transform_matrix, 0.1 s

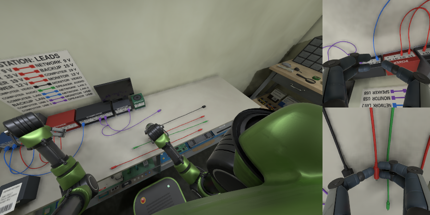R 440 -110 851, 4 0 -100, -100 0 -4, 7, tips 0 -12 130, 12 11 131, -12 12 131. L 582 381 1046, 28 -11 -95, 39 92 1, 21, tips 0 20 129, 12 -19 131, -12 -18 130. Base. Head -24 50. Camera 103 -30 1601, 59 -26 -77, -41 -91 0
right matrix: 0.002 -0.999 0.039 0.440 -1.000 -0.002 0.004 -0.110 -0.004 -0.039 -0.999 0.851; gripper: 0.007; thumb: 0.000 -0.012 0.130; index: 0.012 0.011 0.131; middle: -0.012 0.012 0.131
left matrix: -0.878 0.387 0.281 0.582 0.372 0.922 -0.108 0.381 -0.301 0.009 -0.954 1.046; gripper: 0.021; thumb: 0.000 0.020 0.129; index: 0.012 -0.019 0.131; middle: -0.012 -0.018 0.130
base: 0.000 0.000 0.000
head: -0.420 0.874

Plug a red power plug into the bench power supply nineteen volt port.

right matrix: 0.003 -0.999 0.038 0.440 -1.000 -0.002 0.004 -0.110 -0.004 -0.038 -0.999 0.848; gripper: 0.000; thumb: 0.000 -0.008 0.128; index: 0.012 0.008 0.129; middle: -0.012 0.008 0.129
left matrix: -0.878 0.387 0.280 0.582 0.372 0.922 -0.108 0.381 -0.300 0.009 -0.954 1.046; thumb: 0.000 0.019 0.129; middle: -0.012 -0.018 0.131
